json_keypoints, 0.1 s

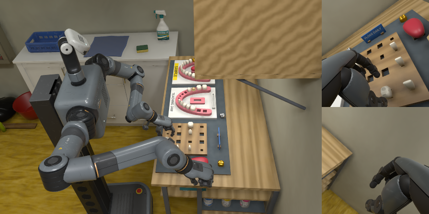R 540 -428 331, 0 -1 -100, 100 -1 0, 13, tips 17 26 123, 25 66 125, 6 44 75, -13 40 67. L 403 32 83, 1 0 -100, -99 -13 -1, 26, tips 17 -17 123, 26 -75 125, 6 -44 75, -13 -40 67. Camera 473 -1008 1270, -6 73 -69, 100 -1 -9
{"right": {"points": [539.9, -427.4, 450.5, 523.2, -428.2, 330.6, 555.9, -428.4, 330.5], "thumb": [16.6, 26.0, 123.3], "index": [25.3, 66.5, 125.2], "middle": [5.6, 43.9, 74.7], "ring": [-13.1, 40.4, 66.8]}, "left": {"points": [401.1, 32.2, 202.7, 379.7, 28.8, 82.5, 425.6, 35.0, 83.0], "thumb": [16.9, -16.7, 123.3], "index": [26.1, -75.4, 125.3], "middle": [5.6, -43.6, 74.8], "ring": [-13.1, -40.4, 66.9]}}

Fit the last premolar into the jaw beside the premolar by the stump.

{"right": {"points": [540.1, -428.3, 450.1, 523.0, -429.2, 330.1, 556.0, -429.4, 330.0], "thumb": [16.8, 25.3, 123.4], "index": [25.4, 66.5, 125.2], "middle": [5.6, 43.2, 74.3], "ring": [-13.1, 40.4, 66.9]}, "left": {"points": [401.4, 31.9, 202.8, 380.0, 28.5, 82.6, 425.7, 34.6, 83.1], "thumb": [16.7, -16.1, 123.3], "index": [26.0, -75.5, 125.2], "middle": [5.6, -43.5, 74.7], "ring": [-13.2, -40.4, 66.6]}}
